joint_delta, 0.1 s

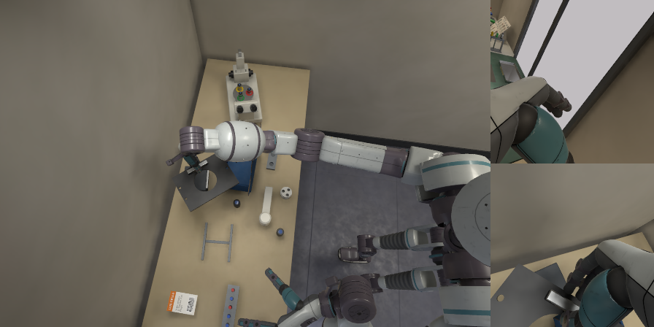R joints 96 21 -34 53 28 -111 65, 934 -305 321, -21 30 -93, 49 -79 -37, 25, tips 21 36 153, 34 82 155, 8 82 154. L joints 83 35 -29 133 20 -115 120, 691 180 578, 78 -42 -47, -47 -88 2, 119, tips 21 14 152, 30 -130 154, 6 -130 154. Torso joints 492. Base. Camera 709 177 1518, 2 -38 -92, -100 -2 -2

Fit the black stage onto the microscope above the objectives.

R527519507476488467555485t504536486i497481494m500484493 L501500500500500499500500 B500500500
